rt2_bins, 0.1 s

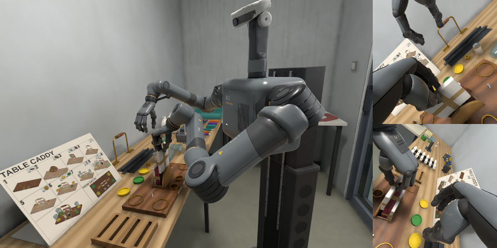R 439 -347 275, 0 0 -100, 71 71 0, 50, tips 17 14 124, 27 80 125, 6 81 125, -16 80 121. L 393 -216 202, 10 -5 -99, -77 63 -11, 7, tips 17 -36 124, 25 -61 124, 6 -58 124, -14 -42 56. Base. Camera 469 607 545, -23 -94 -27, -97 25 -6

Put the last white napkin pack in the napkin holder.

0 128 128 128 128 128 128 122 128 128 128 128 128 128 128 128 128 128 128 128 128 128 122 128 128 128 255 128 128 128 128 128 128 128 128 128 128 128 128 128 128 128
